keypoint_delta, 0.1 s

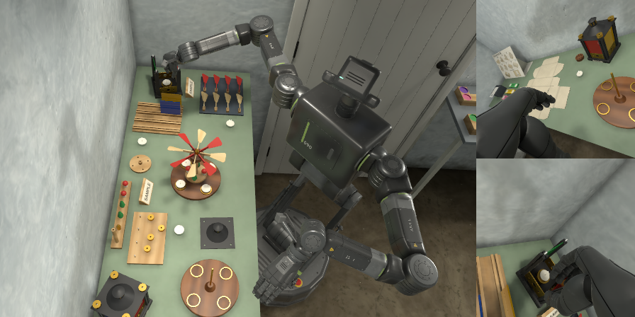R -162 1335 1382, -3 100 2, -63 -3 78, 20, tips 15 29 124, 21 65 125, 4 64 125, -13 65 122, -27 67 109. L 222 1234 433, 0 100 0, 74 0 67, 96, tips 15 12 123, 21 -106 124, 4 -106 125, -13 -107 122, -28 -104 102. Base. Camera 1521, 8 81 57, 99 -10 0

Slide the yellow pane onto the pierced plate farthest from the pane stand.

R496504488498500496509501503t500500500i500500500m500500500r500500500l499500499 L500500500 B500500500
